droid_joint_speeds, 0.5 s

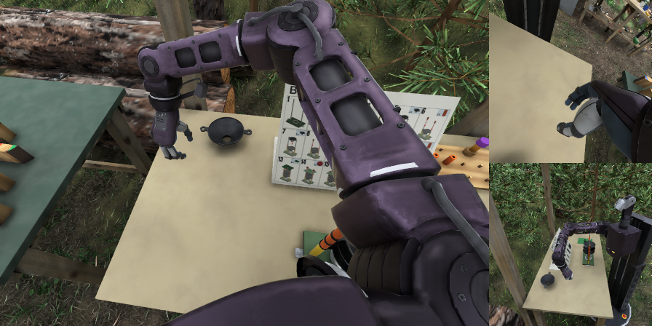R joints 97 15 -113 75 124 -72 -80, 487 -17 186, 13 -29 -95, -64 71 -30, 33, tips 13 17 105, 20 62 105, 5 62 105, -8 34 55, -18 33 50. Torso joints 663. Base. Camera 117 -27 631, 51 -20 -84, -37 -93 0

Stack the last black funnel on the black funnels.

[-0.24, 0.21, -0.17, -0.07, -0.53, 0.25, -0.77, 0.60, 0.000, 0.000, 0.000, 0.000, 0.000, 0.000, 0.000, 0.000, 0.000, 0.000, 0.000, 0.000, 0.000, 0.000, 0.000, 0.001, 0.000, 0.000, 0.000]
